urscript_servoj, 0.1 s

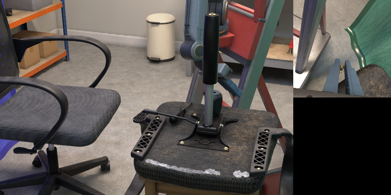R joints -52 31 131 45 55 -5, 167 346 671, -69 6 -72, -21 94 28, 13. Torso joints 435. Camera 1140 1846 1443, -34 -85 -41, -93 38 -2
servoj([-0.9096, 0.5376, 2.2912, 0.7840, 0.9633, -0.0920])
rq_move(229)
set_torso([0.435])

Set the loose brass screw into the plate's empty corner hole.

servoj([-0.8195, 0.5993, 2.3289, 1.0121, 1.0604, -0.0953])
rq_move(233)
